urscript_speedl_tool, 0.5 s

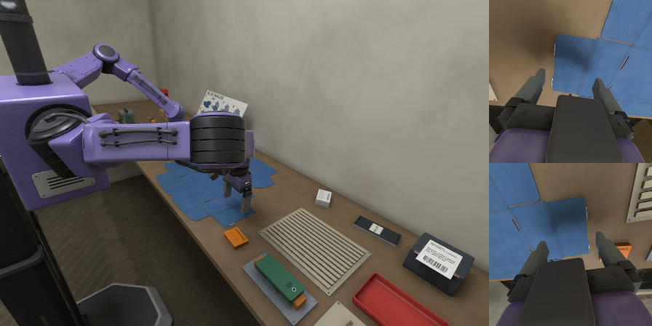R -5 506 672, -3 100 3, 62 4 -78, 94. L -295 506 1037, 2 100 -3, 62 -4 -78, 94. Base. Camera 563, 2 46 89, 100 -5 0

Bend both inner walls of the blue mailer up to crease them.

speedl(in_tool([0.000, -0.002, 0.055, 0.00, 0.00, 0.00]), a=5) # right
rq_move(0) # right
speedl(in_tool([0.001, 0.003, 0.054, 0.00, 0.00, 0.00]), a=5) # left
rq_move(0) # left
set_base([0.000, 0.000, 0.000])
